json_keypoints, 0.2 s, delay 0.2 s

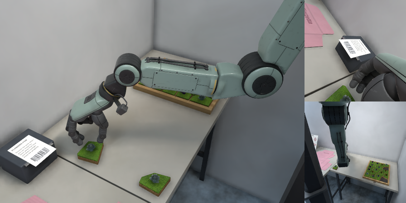R 306 536 69, 0 0 -100, 39 92 0, 40, tips 20 27 149, 30 86 150, 9 86 150, -14 49 80. Base. Camera -337 622 671, 73 -33 -59, -40 -92 2
{"arm": {"points": [305.9, 535.6, 189.3, 294.5, 508.0, 69.3, 317.9, 563.0, 69.3], "thumb": [19.6, 26.7, 148.9], "index": [30.5, 85.6, 150.2], "middle": [8.6, 85.6, 150.2], "ring": [-13.8, 48.5, 79.8]}, "base": [0.0, 0.0, 0.000]}

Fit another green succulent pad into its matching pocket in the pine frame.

{"arm": {"points": [307.0, 536.5, 161.2, 295.4, 508.9, 41.2, 319.0, 564.0, 41.2], "thumb": [19.7, 26.6, 148.9], "middle": [8.6, 85.7, 150.2], "ring": [-13.7, 48.5, 79.9]}}
